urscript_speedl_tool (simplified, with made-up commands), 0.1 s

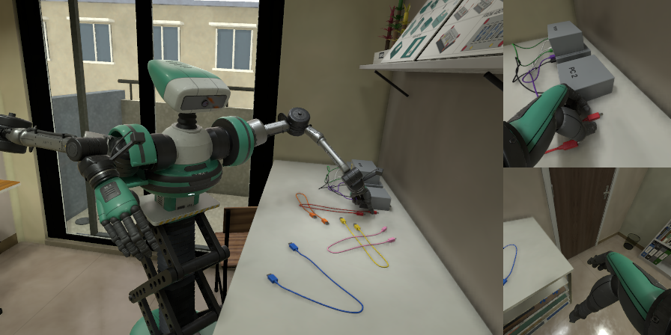R -202 353 640, 42 88 20, 40 1 -91, 96, tips 15 -12 123, 21 106 124, 4 106 125, -13 107 122, -28 104 102. L 532 548 1298, 49 87 -10, -19 -1 -98, 13, tips 15 -27 124, 15 -67 126, 6 -44 74, -10 -40 66, -21 -39 60. Base. Camera 568, 2 29 96, 100 -5 0

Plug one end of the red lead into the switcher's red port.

right: speedl(in_tool([0.000, 0.000, 0.000, 0.00, 0.00, 0.00]), a=5)
right: rq_move(0)
right: set_thumb([0.000, 0.000, 0.000])
right: set_index([0.000, 0.000, 0.000])
right: set_middle([0.000, 0.000, 0.000])
right: set_ring([0.000, 0.000, 0.000])
right: set_little([0.000, 0.000, 0.000])
left: speedl(in_tool([-0.002, 0.003, 0.020, 0.00, 0.00, 0.00]), a=5)
left: rq_move(220)
left: set_thumb([0.000, 0.000, 0.000])
left: set_index([0.000, 0.000, 0.000])
left: set_middle([0.000, 0.000, 0.000])
left: set_ring([0.000, 0.000, 0.000])
left: set_little([0.000, 0.000, 0.000])
set_base([0.000, 0.000, 0.00])
